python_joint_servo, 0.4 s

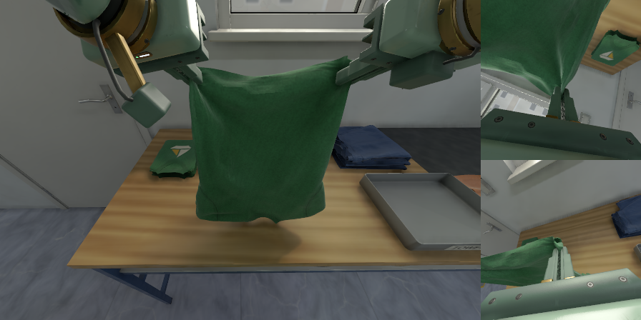R joints 124 54 -67 131 -134 109 43, 454 -173 414, 78 19 -59, 10 -98 -19, 3. L joints 138 36 -82 126 112 -103 127, 453 77 415, 79 -18 -59, 9 98 -19, 3. Torso joints 287. Base. Head 0 42. Camera 170 0 489, 74 0 -67, 0 -100 0
right.servo_j([2.171, 0.937, -1.173, 2.293, -2.342, 1.904, 0.758])
right.gripper.move(0.003)
left.servo_j([2.403, 0.627, -1.438, 2.201, 1.957, -1.802, 2.211])
left.gripper.move(0.003)
torso.move(0.287)
base.move(0.000, 0.000, 0.000)
head.move(0.000, 0.734)

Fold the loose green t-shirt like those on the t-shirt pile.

right.servo_j([2.175, 0.939, -1.170, 2.298, -2.339, 1.908, 0.760])
left.servo_j([2.408, 0.628, -1.436, 2.206, 1.961, -1.804, 2.215])
left.gripper.move(0.001)
base.move(-0.004, 0.000, 0.000)
